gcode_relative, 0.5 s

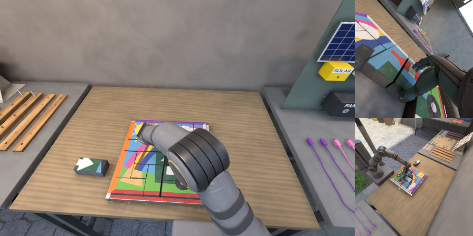R 396 145 53, 0 -21 -98, -2 -98 21, 68, tips 12 -2 104, 18 79 106, 3 79 106. Base. Camera 20 165 669, 70 5 -71, 7 -100 0

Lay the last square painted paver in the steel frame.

G91 G1 X-0.2 Y2.0 Z3.5 A0.0 B0.0 C0.0 S64.0
M100 (thumb) 0.2 1.4 -0.7
